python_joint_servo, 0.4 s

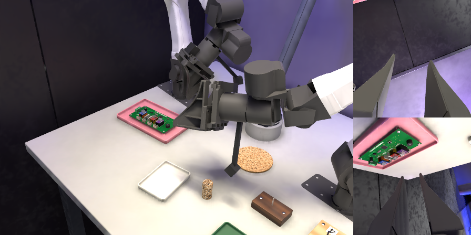R joints 83 -17 125 81 132 104, 160 -144 970, 65 -20 -74, 29 96 0, 21. L joints 44 -24 151 -25 71 -32, 303 13 1021, 43 -88 -19, 83 31 46, 46. Camera 703 510 1466, -51 -66 -56, -80 60 1
right.servo_j([1.456, -0.301, 2.186, 1.422, 2.299, 1.816])
right.gripper.move(0.021)
left.servo_j([0.774, -0.417, 2.635, -0.445, 1.232, -0.552])
left.gripper.move(0.046)

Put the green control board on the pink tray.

finish()
